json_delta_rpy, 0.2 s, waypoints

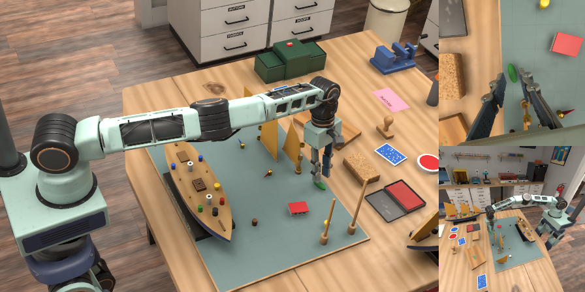R 732 -131 64, 4 -17 -99, -98 -20 0, 28. Base. Camera -90 -999 1254, 35 64 -69, 89 -46 3

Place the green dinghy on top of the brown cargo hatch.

{"arm": {"position": {"x": 0.0, "y": 0.0, "z": -16.0}}}
